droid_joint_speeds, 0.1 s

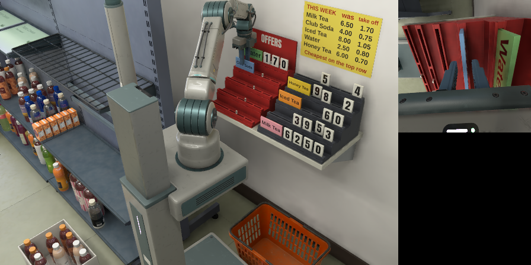R joints -37 51 -7 63 5 66 -64, 606 360 188, 0 -1 -100, 100 8 0, 25. Torso joints 576. Base. Camera -551 -884 1016, 46 67 -58, 79 -61 -7

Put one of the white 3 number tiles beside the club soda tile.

[0.09, -0.27, 0.00, 0.25, -0.02, 0.03, -0.10, 0.77, 0.000, 0.000, 0.000, 0.00]
